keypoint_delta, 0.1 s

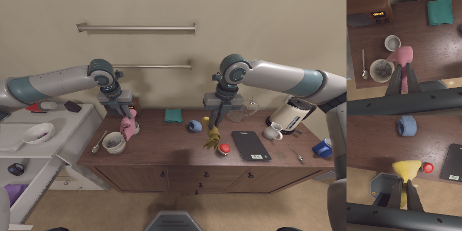R 180 399 341, 0 100 0, 100 0 1, 13. L -237 420 428, 0 98 21, 100 0 1, 13. Base. Head 0 44. Camera 789, 0 70 72, 100 0 0

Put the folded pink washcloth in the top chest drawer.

R499497500504499500495499500 L482488467495500499504500499
